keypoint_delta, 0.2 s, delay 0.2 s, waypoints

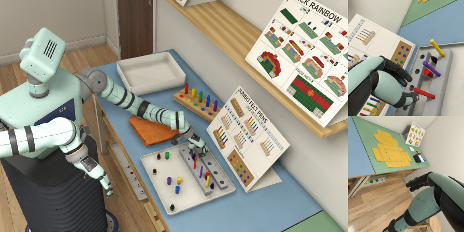R -189 877 640, 0 100 0, 81 0 -58, 81, tips 13 -10 103, 18 89 104, 3 90 105. L 154 1158 1023, 0 100 0, -99 0 16, 22, tips 12 -22 104, 18 -57 106, 3 -57 105. Base. Camera 2064, 3 67 74, 100 -5 0

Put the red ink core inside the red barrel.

R500500501500499499500499499 L500518500505500500496500501t500500500i500500500m500501500
